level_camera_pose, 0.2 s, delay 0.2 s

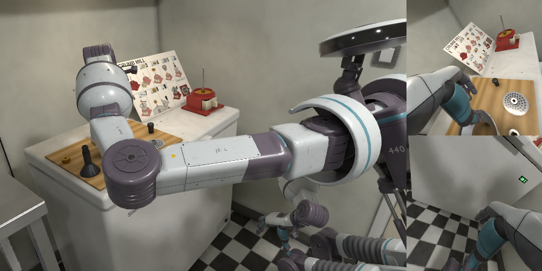R 291 907 795, 0 100 0, -64 0 77, 119, tips 21 -14 152, 30 130 154, 6 130 155. L -305 411 975, 1 100 1, 13 1 -99, 41, tips 22 -24 153, 30 -91 155, 6 -81 154. Base. Camera 1428, 0 47 88, 100 -1 0
R573727449500600500436500577119t500500500i500500500m500500500 L424603494501600501513501401041t500500500i500500500m500500500 B500500500

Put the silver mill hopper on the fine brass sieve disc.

L424603494501600501513501401026t500493500i500508500m500508500
